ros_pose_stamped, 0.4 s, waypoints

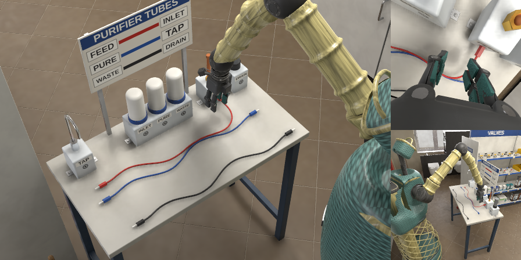R 693 -469 103, 10 -4 -99, -42 -91 -1, 46. Camera 187 924 1707, 25 -59 -77, -93 -36 -3
pose: {position: {x: 0.6928, y: -0.4688, z: 0.1032}, orientation: {x: 0.975, y: -0.217, z: 0.055, w: 0.006}}
gripper: {position: 0.0464}

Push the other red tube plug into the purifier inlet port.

pose: {position: {x: 0.7519, y: -0.3323, z: 0.1092}, orientation: {x: 0.986, y: 0.003, z: 0.164, w: 0.016}}
